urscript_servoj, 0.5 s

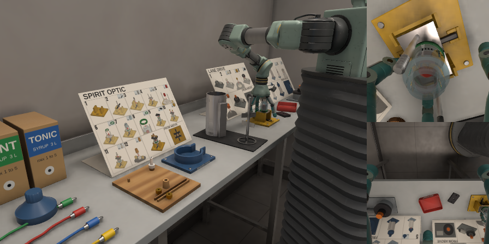R joints -18 128 21 111 -83 91 93, 394 -383 371, 0 0 -100, 0 100 0, 142, tips 0 -82 147, 71 41 147, -71 41 147. L joints 91 21 -121 98 -113 71 -85, 478 94 57, 1 0 -100, -80 -60 -1, 92, tips 0 83 146, 34 -20 146, -34 -20 147. Torso joints 479. Base. Camera -671 910 458, 90 -31 -32, -33 -94 -1
servoj([-0.3125, 2.2340, 0.3643, 1.9410, -1.4565, 1.5923, 1.6261]) # right
rq_move(0) # right
set_thumb([0.000, -0.082, 0.147]) # right
set_index([0.071, 0.041, 0.147]) # right
set_middle([-0.071, 0.041, 0.147]) # right
servoj([1.5918, 0.3624, -2.1042, 1.7058, -1.9776, 1.2318, -1.4772]) # left
rq_move(90) # left
set_thumb([0.000, 0.083, 0.146]) # left
set_index([0.034, -0.020, 0.146]) # left
set_middle([-0.034, -0.020, 0.147]) # left
set_torso([0.479])
set_base([0.000, 0.000, 0.0000])

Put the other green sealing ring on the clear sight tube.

servoj([1.5827, 0.3618, -2.1074, 1.7027, -1.9852, 1.2246, -1.4718]) # left
rq_move(100) # left
set_index([0.031, -0.018, 0.146]) # left
set_middle([-0.029, -0.017, 0.147]) # left
set_base([0.000, 0.000, 0.0001])
